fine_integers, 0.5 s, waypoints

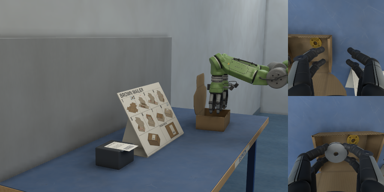R 483 -32 954, 0 -1 -100, -2 100 -1, 31, tips 18 -24 145, 18 23 145, -18 26 145, -18 -24 145. L 482 142 964, 0 -1 -100, -1 100 -1, 58, tips 18 37 147, 18 -38 147, -18 -37 146, -18 37 147. Base. Camera 135 1998 1350, 37 -91 -17, -93 -38 0
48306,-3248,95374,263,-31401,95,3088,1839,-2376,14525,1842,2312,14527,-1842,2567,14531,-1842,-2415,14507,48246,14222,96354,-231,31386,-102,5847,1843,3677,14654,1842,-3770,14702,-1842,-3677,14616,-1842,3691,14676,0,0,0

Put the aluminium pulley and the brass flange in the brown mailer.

48352,-2730,88386,262,-31412,17,1577,1722,-690,13925,2242,212,13826,-1442,-133,13431,-1442,-13,13607,48285,19909,96409,-244,31378,1,5801,1843,3665,14655,1842,-3735,14699,-1842,-3710,14620,-1842,3681,14683,-4,-1,1
